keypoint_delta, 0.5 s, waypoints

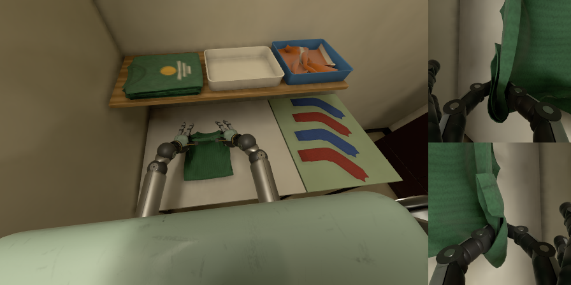R 45 699 466, -40 68 61, -9 -69 72, 0, tips 0 -11 146, 23 78 145, 0 7 147, -23 78 145. L -135 700 442, 25 68 69, 7 69 -72, 0, tips 0 9 146, 23 -78 145, 0 -9 148, -23 -87 142. Base. Head -6 59. Camera 1604, 0 86 52, 100 0 0

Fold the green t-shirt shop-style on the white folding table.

R500510521500504493500512487t500535477i500501500m500452460r500500500 L497510521502507489502509491t500465476i500499500m500549460r500496497 B500500500
